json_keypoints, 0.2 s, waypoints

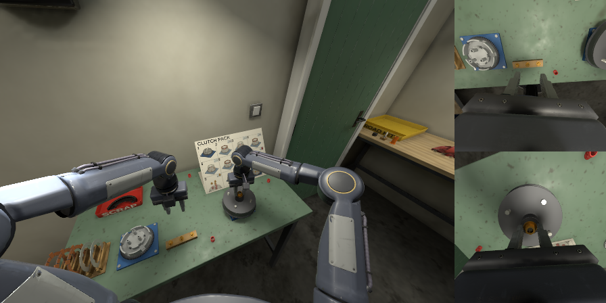R 531 -23 116, 0 0 -100, -27 96 0, 29. L 377 220 193, 1 1 -100, 29 -96 0, 41. Base. Camera 60 6 704, 80 5 -59, 6 -100 0
{"right": {"points": [530.7, -23.5, 235.7, 537.5, -47.0, 115.7, 524.1, 0.2, 115.7]}, "left": {"points": [376.5, 219.7, 312.7, 386.2, 191.0, 192.6, 368.1, 249.8, 192.8]}, "base": [0.0, 0.0, 0.000]}

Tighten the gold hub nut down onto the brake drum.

{"right": {"points": [530.7, -23.5, 235.6, 533.5, -33.1, 115.6, 528.0, -13.8, 115.7]}, "base": [0.0, -0.2, 0.000]}
